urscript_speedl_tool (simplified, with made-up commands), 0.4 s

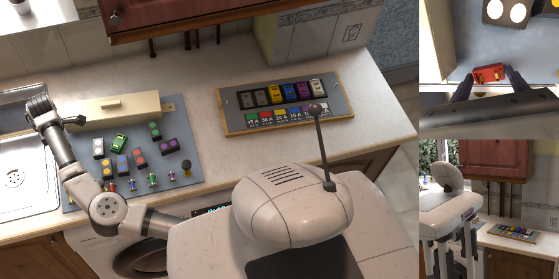R -465 1222 693, 0 100 1, 48 0 -88, 70. Base. Camera 1252, -1 86 51, 100 1 0

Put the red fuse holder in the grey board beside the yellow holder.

speedl(in_tool([0.000, 0.000, -0.010, 0.00, 0.00, 0.00]), a=5)
rq_move(124)
set_base([0.000, 0.000, 0.000])
